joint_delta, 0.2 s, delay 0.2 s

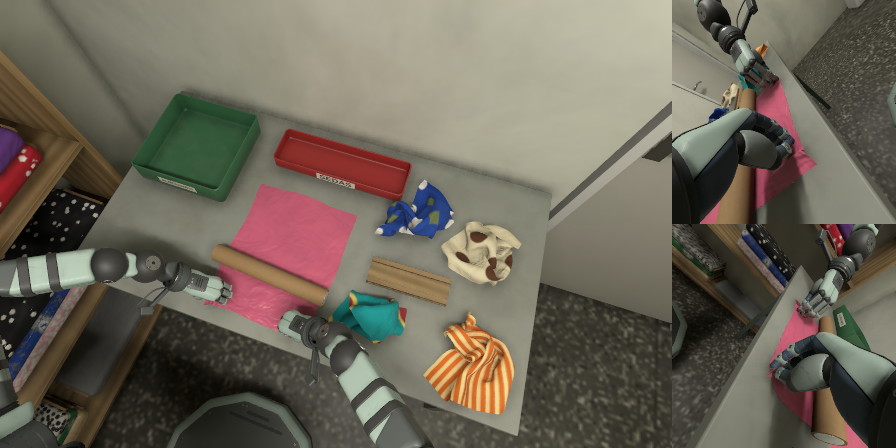R joints 125 41 40 116 17 -19 -91, 436 -100 12, 0 4 -100, 18 98 4, 0, tips 13 40 102, 20 45 104, 3 46 105, -10 42 102. L joints 120 45 47 113 21 -19 -96, 447 103 10, 2 -7 -100, -17 98 -7, 0, tips 13 -44 98, 17 -49 103, 3 -47 103, -11 -49 103. Torso joints 598. Base. Camera 332 -249 957, 39 15 -91, 34 -94 -1

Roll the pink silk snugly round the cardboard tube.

R499500500499500500500500t504519489i496487494m501494497r500500500 L497501500498496498499504t500510507i501496502m500501503r500506500 B500500500
